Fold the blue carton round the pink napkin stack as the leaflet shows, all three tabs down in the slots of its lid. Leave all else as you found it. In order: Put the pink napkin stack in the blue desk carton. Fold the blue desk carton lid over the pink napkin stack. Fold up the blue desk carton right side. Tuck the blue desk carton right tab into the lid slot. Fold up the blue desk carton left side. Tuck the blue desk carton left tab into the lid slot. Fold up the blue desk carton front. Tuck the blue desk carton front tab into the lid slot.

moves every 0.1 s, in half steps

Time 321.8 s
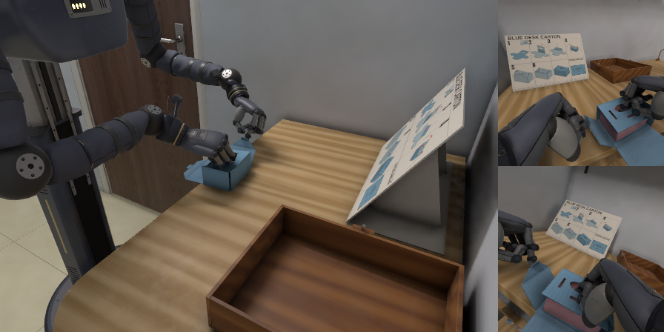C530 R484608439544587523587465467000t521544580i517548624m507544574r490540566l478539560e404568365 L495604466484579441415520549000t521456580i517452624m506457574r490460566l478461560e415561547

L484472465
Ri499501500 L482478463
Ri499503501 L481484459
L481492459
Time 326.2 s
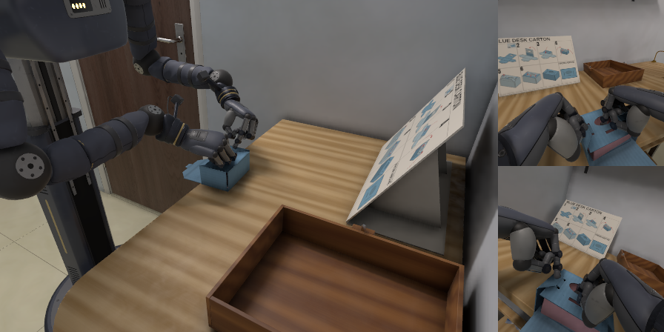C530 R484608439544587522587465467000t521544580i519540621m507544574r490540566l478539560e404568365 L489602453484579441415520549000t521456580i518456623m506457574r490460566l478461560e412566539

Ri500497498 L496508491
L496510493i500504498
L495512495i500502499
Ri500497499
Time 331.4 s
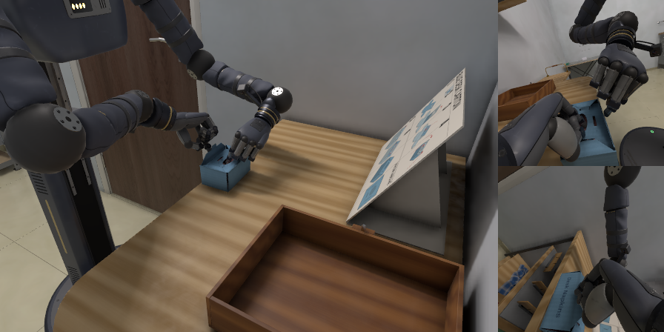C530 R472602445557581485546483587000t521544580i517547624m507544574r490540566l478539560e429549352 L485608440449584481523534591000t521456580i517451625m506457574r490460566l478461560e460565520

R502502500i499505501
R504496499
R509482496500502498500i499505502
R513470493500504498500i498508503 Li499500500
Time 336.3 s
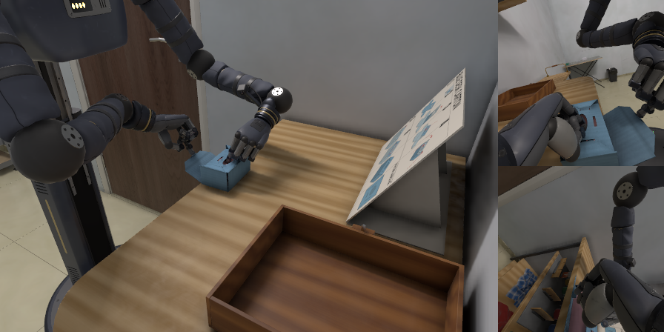C530 R457606453557580484548483586000t521544580i517548625m507544574r490540566l478539560e424557359 L485608440449584481523534591000t521456580i519458622m506457574r490460566l478461560e460564520

Ri500499500
hold
hold
Li500503499
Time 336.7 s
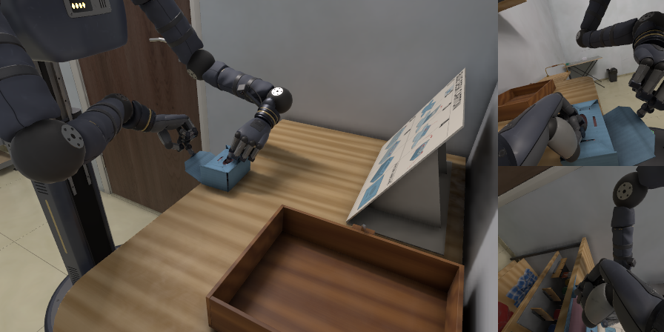C530 R457606453557580484548483586000t521544580i517547624m507544574r490540566l478539560e424557359 L485608440449584481523534591000t521456580i518458622m506457574r490460566l478461560e460564520

hold
Ri500501500
hold
R495496503
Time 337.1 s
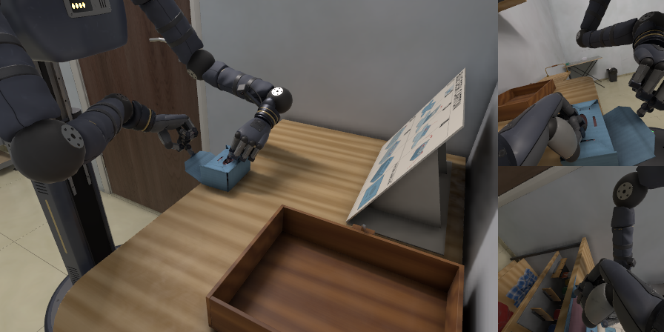C530 R457606453557580484548483586000t521544580i518546624m507544574r490540566l478539560e424557359 L485608440449584481523534591000t521456580i518458622m506457574r490460566l478461560e460564520

R487488507 Li500502499
R485496507 Li500501499
R491518506 Lt501500500
R502532500
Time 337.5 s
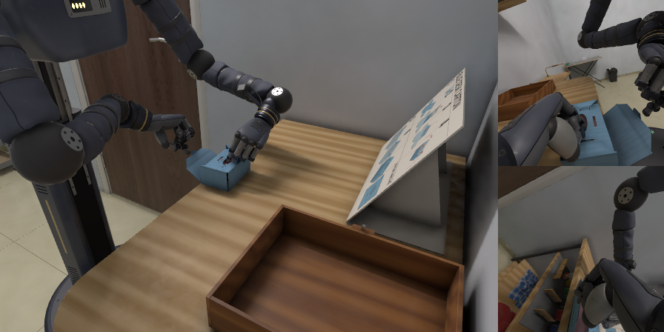C530 R455608454557580484548483586000t521544580i518546624m507544574r490540566l478539560e422559361 L485608440449584481523534591000t521456580i518457622m506457574r490460566l478461560e460564520

R515532493 Li500503499
R518516490i500502501
R516494490e514488491 Lt499500500i501504498
R517478492 Li500501499
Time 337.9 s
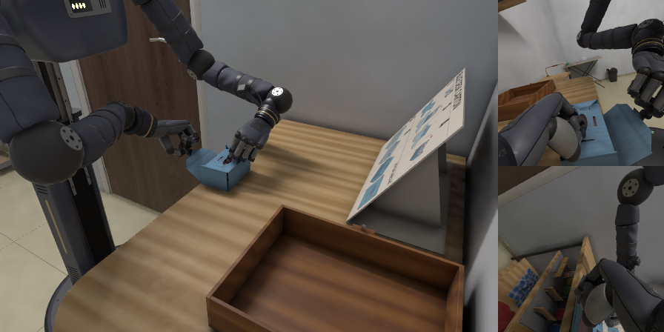C530 R458609452558580484548483586000t521544580i518547624m507544574r490540566l478539560e423558360 L485608440449584481523534591000t521456580i518458622m506457574r490460566l478461560e460565520

R521468491
R526466488 Li500503499
R530470485
R531474483
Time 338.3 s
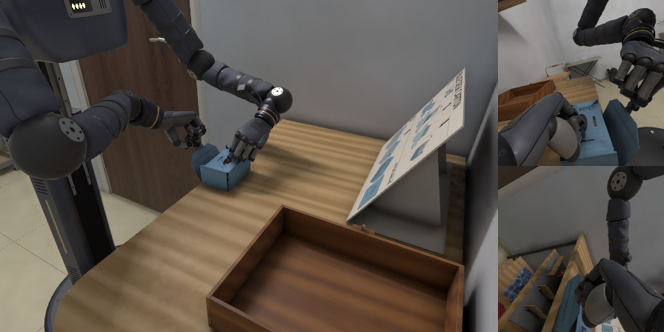C530 R464602449557580484548483586000t521544580i518548625m507544574r490540566l478539560e426554356 L485608440449584481523534591000t521456580i518458622m506457574r490460566l478461560e460565520

R533480483i499500500 Li501504498
R539484481e519472482 Li500503499
R542488478e520468481
R538494479 Li500502499
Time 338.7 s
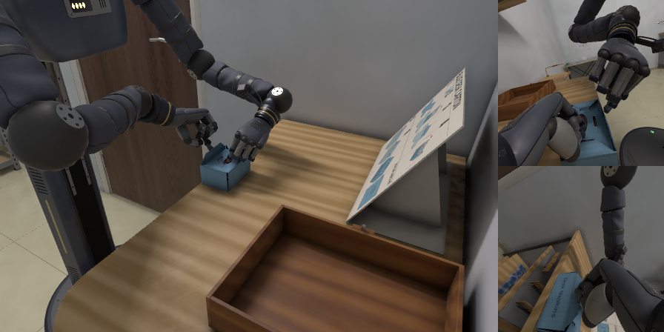C530 R473599445557580485547483586000t521544580i517547624m507544574r490540566l478539560e430548353 L485608440449584481523534591000t521456580i518457623m506457574r490460566l478461560e460564520

R529500483i500501500 Li500502499
R524504487 Li500501499
R524510487 Li500499500
R516512490i499503501
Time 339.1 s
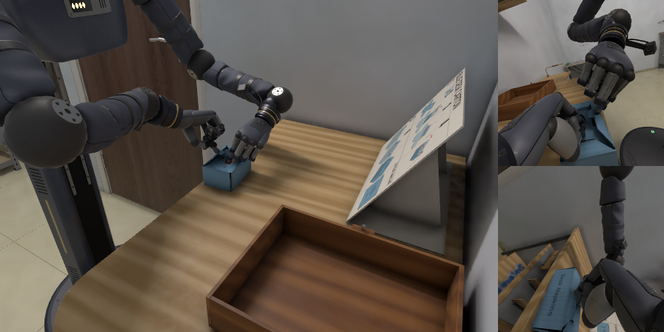C530 R477600443557581485547482586000t521544580i518545623m507544574r490540566l478539560e431546351 L485608440449584481523534591000t521456580i518456623m506457574r490460566l478461560e460564520

R509510494i499503501
hold
Ri499504501
Li500501499
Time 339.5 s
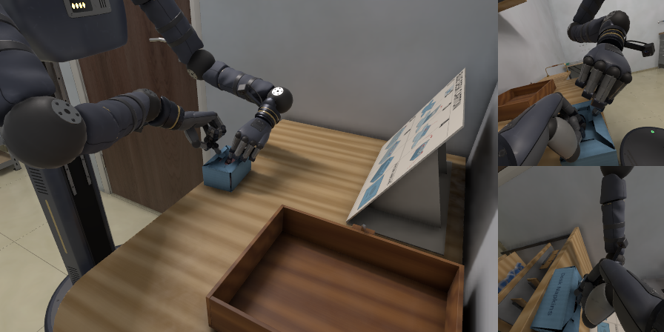C530 R477600443558580485547482586000t521544580i518545624m507544574r490540566l478539560e431546351 L485608440449584481523534591000t521456580i518456623m506457574r490460566l478461560e460564520

Li500502499
Ri499505502
R503506497500496500500 Li500501500
R505506495500492500500 Lt501499500i500502499
R505508493498492500500i499506502 Li500503499
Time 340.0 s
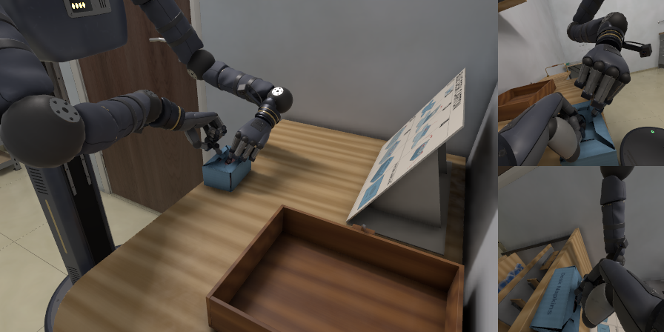C530 R478601442558580487545482588000t521544580i517547624m507544574r490540566l478539560e431545350 L485608440449584481523534591000t521456580i518456623m506457574r490460566l478461560e460564520

R503508495 Li501504498
Ri499504501 Li501504498
Lt499500500i501505498
R500504500
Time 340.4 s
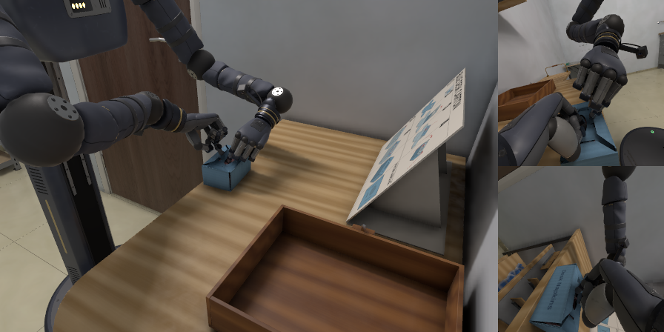C530 R478601442558580487543483589000t521544580i517551625m507544574r490540566l478539560e431544349 L485608440449584481523534591000t522455580i519458622m506457574r490460566l478461560e460564520

Ri499503501
Ri499502501
R498504502i499501500
R495502507500502500500i500499500 Lt500501500
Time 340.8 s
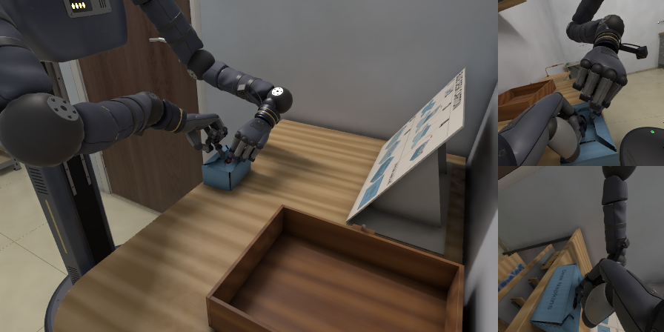C530 R478601442558580487543483588000t521544580i517552626m507544574r490540566l478539560e431544349 L485608440449584481523534591000t521455580i519459622m506457574r490460566l478461560e460564520

R494502510i500499500 Li500502499
R492502508i500498499
R491502506i500498499 Li500501499
Ri500498499
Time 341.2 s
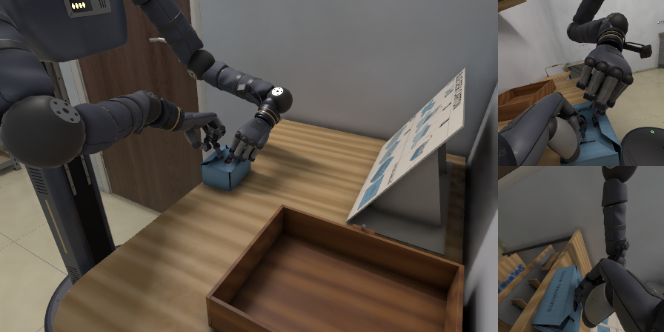C530 R477601443558580487544483588000t521544580i517549625m507544574r490540566l478539560e431545350 L485608440449584481523534591000t521456580i518459621m506457574r490460566l478461560e460564520

Ri499502501
R498504500
Ri500501500
Ri500497499 Lt501500500
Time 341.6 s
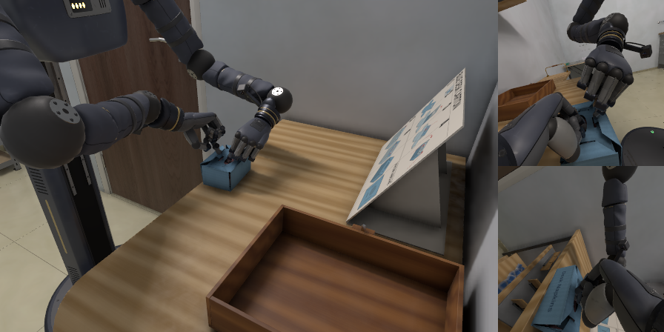C530 R477601443558580487544483588000t521544580i517550625m507544574r490540566l478539560e430545350 L485608440449584481523534591000t521456580i518459621m506457574r490460566l478461560e460564520

Ri500496499 Li500502499
R500506500
R502506500 Li500503499
R502508500i500497499 Lt499500500
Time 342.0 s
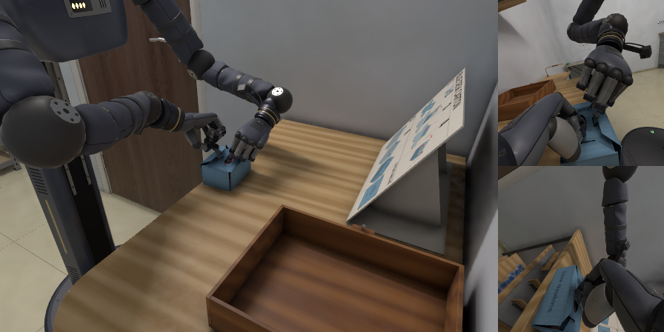C530 R477601443558580487544483588000t521544580i517547624m507544574r490540566l478539560e431545350 L485608440449584481523534591000t522456580i518459622m506457574r490460566l478461560e460564520

Ri500498499
R500506498
hold
hold
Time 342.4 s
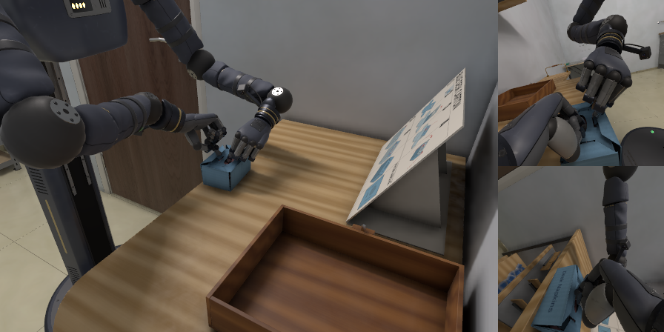C530 R477602443558580487544483588000t521544580i518546624m507544574r490540566l478539560e430545350 L485608440449584481523534591000t521456580i518459622m506457574r490460566l478461560e460564520

R500508498 Li500502499
R502510498
Ri500501500 Li500501499
R502508498 Lt500499500
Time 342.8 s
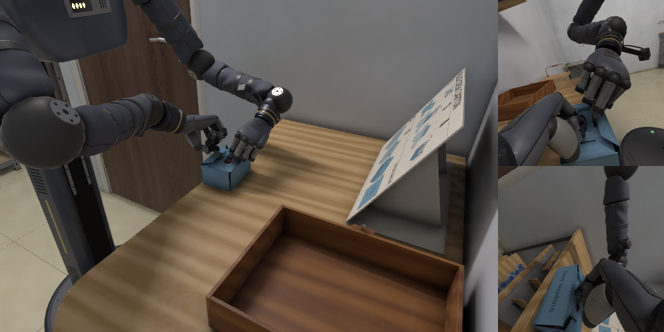C530 R478602443558580487544483588000t521544580i518546624m507544574r490540566l478539560e430546350 L485608440449584481523534591000t521456580i518459622m506457574r490460566l478461560e460564520

R502508498
R502508498
R502510498i499502501
R502510498 Lt500501500i500502499
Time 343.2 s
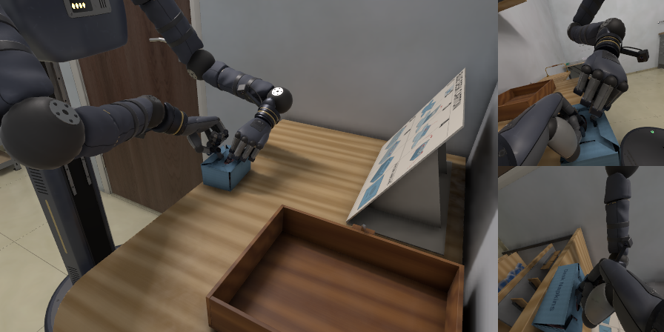C530 R479603442558580487544483588000t521544580i518546624m507544574r490540566l478539560e430546350 L485608440449584481523534591000t521455580i518459621m506457574r490460566l478461560e460564520

hold
R498504500i499503501 Li500503499
R497496503e508494500
R497484503i499503501 Li501503498
R495468503
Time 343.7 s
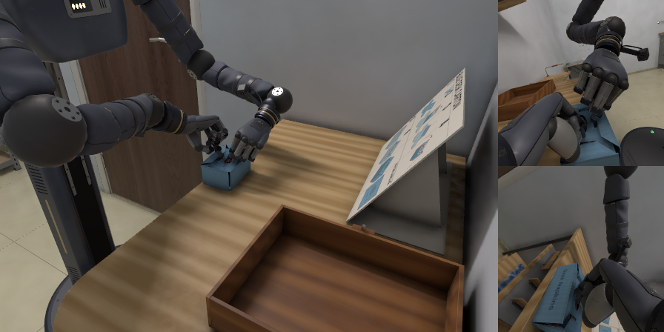C530 R478602442558580487544483588000t521544580i517549625m507544574r490540566l478539560e431544350 L485608440449584481523534591000t521456580i519460621m506457574r490460566l478461560e460565520

R495462503i500499500 Li500502499
R495476503
Li500504498
Li501504498
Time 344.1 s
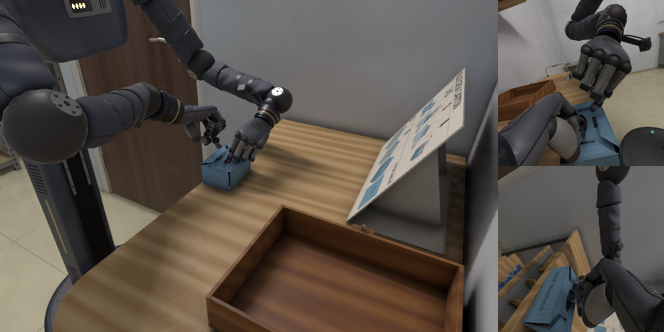C530 R477597443558580487544483588000t521544580i517548625m507544574r490540566l478539560e432543349 L485608440449584481523534591000t521456580i519460621m506457574r490460566l478461560e460565520

hold
R497496497
R475472479502504502500 L502502502500498500500t500499500i500504498
R453452461506508501500e467486454 L506498501500496500500i500503499
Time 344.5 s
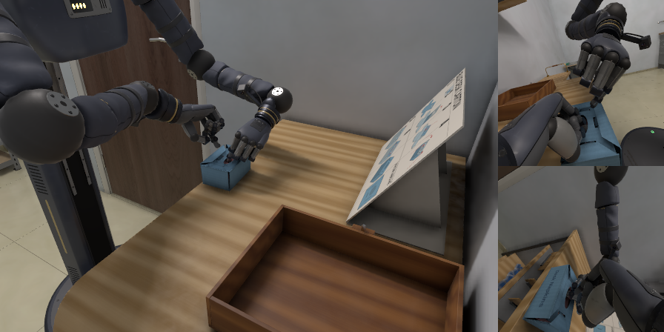C530 R475594441558581486545482587000t521544580i517548625m507544574r490540566l478539560e431542347 L485608440449584481523534591000t521456580i520461620m506457574r490460566l478461560e460565520

R455460453516514499500e448494448 L508492498
R471480451522520499500 L508488498
R481490451526522498500 L513490495i500504498
R484494454526524498500 L518494490i498499501
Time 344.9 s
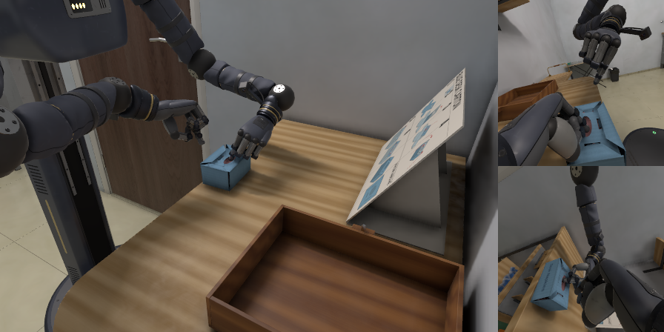C530 R468588430557582492556469577000t521544580i517548625m507544574r490540566l478539560e417542336 L487606439449584481521534592000t521456580i520462621m506457574r490460566l478461560e461564520

R482496455526524498500 L522498487i498495502
R482494455526522498500e430498470 L522500487i499493503
R482494453526522498500e434492471 L520500487i499494503
R484494454528524498500e433492476 L516498490i499495502
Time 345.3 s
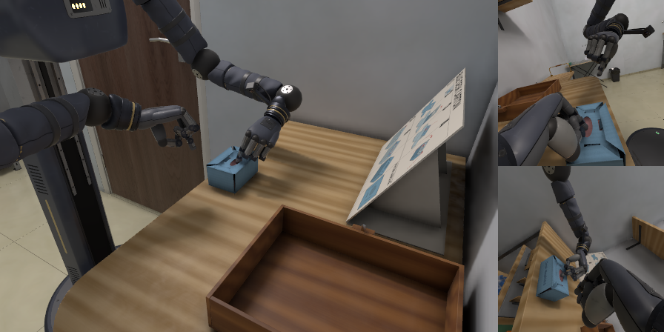C530 R464586420556583499568455558000t521544580i517548625m507544574r490540566l478539560e401542329 L492606436449584481521534592000t521455580i518455624m506457574r490460566l478461560e464563515

R484496454526524498500 L509486496
R484496456524522499500 L501470504
R488496474516512499500 L504446520500494502500
R496498493504504499500 L512430538500488502500t500501500
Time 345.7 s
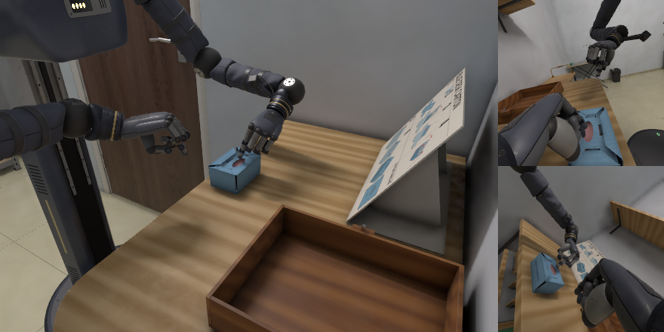C530 R461585412557582505574446539000t521544580i517548625m507544574r490540566l478539560e389540325 L493598437449584480520534592000t521455580i517452625m506457574r490460566l478461560e465562518

R500500502 L516446554501478504500
L516470564501468506500
L513482569502464508500
L511484569502464508500
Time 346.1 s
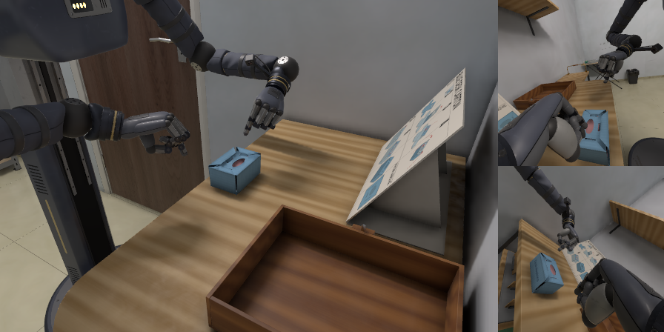C530 R461585412557582504575446538000t521544580i517548625m507544574r490540566l478539560e389540325 L497590451452582470498533594000t521456580i517452625m506457574r490460566l478461560e459560533

L511486567502464508500
L511486567502464508500
L513486567503466505500
L512486563503468505500
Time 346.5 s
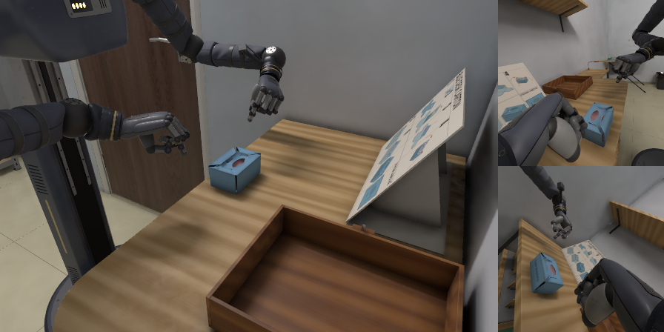C530 R461585412557582504575446538000t521544580i517548625m507544574r490540566l478539560e389540325 L500586465458581459471531590000t521456580i517452625m506457574r490460566l478461560e448556547

L506490538501480504500
L501496512500494502500
hold
L502502498
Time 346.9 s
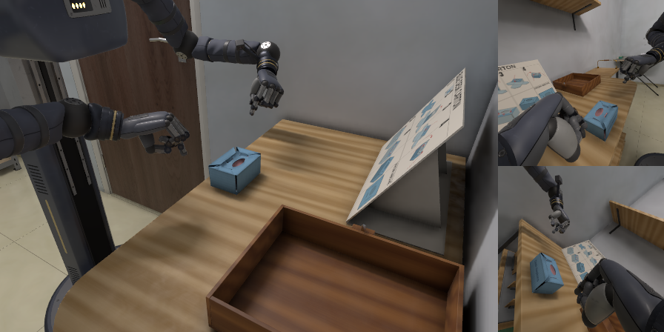C530 R461585412557582504575446538000t521544580i517548625m507544574r490540566l478539560e389540325 L500585470460580456462530588000t521456580i517452625m506457574r490460566l478461560e444555551

hold
hold
hold
hold
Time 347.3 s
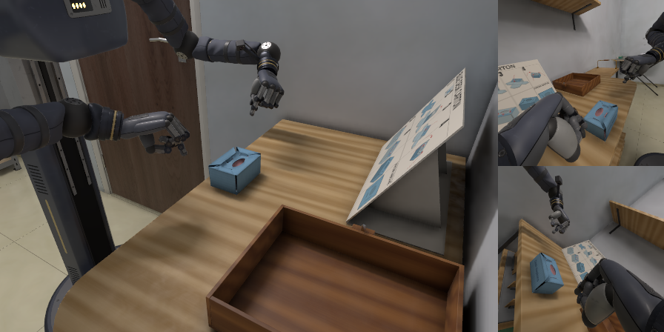C530 R461585412557582504575446538000t521544580i517548625m507544574r490540566l478539560e389540325 L501585470460580456462530588000t521456580i517452625m506457574r490460566l478461560e444555551

hold
hold
hold
hold
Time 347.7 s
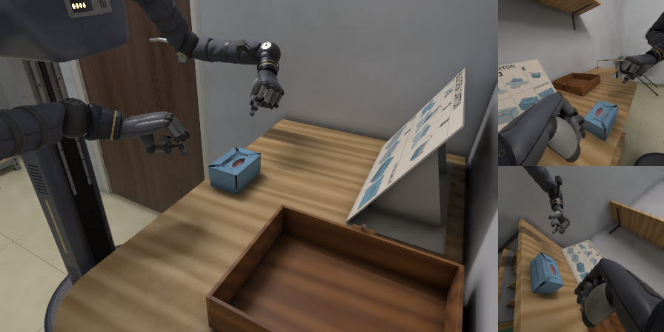C530 R461585412557582504575446538000t521544580i517548625m507544574r490540566l478539560e389540325 L501585470460580456462530588000t521456580i517452625m506457574r490460566l478461560e444555551

hold
hold
hold
hold
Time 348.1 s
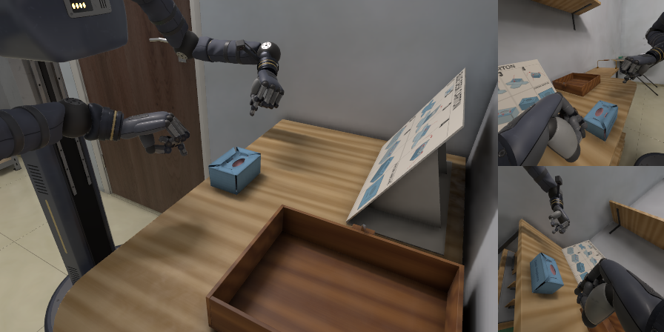C530 R461585412557582504575446538000t521544580i517548625m507544574r490540566l478539560e389540325 L501585470460580456462530588000t521456580i517452625m506457574r490460566l478461560e444555551

done
